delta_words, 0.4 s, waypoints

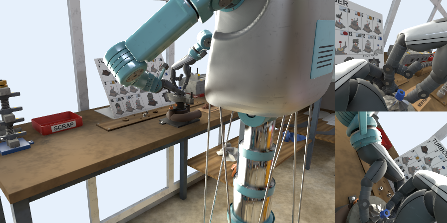R 53 244 1162, 0 100 0, -97 0 25, 9, tips 15 29 125, 15 65 125, 6 43 74. L 48 270 1161, 84 47 28, 31 0 -95, 43, tips 19 -16 124, 24 -72 126, 7 -77 125. Base. Camera 406, 0 30 95, 100 0 0

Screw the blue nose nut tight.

R right 0 open 1t500500499i500500500m500500500 L right 0 tipaway 0 open 21t498509500i500487500m499486500 B500500500
